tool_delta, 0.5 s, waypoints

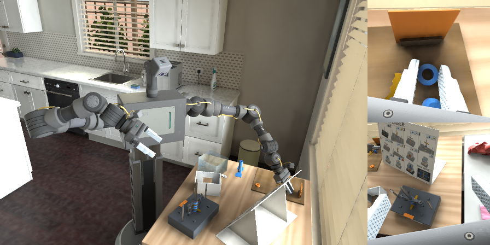R -93 527 899, 81 58 -11, -13 0 -99, 110. L 673 986 1225, 51 74 -45, -67 1 -74, 27. Base. Camera 1016, 2 42 91, 100 -4 0

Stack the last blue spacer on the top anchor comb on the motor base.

R500500499 L497647385462500540494 B500500500
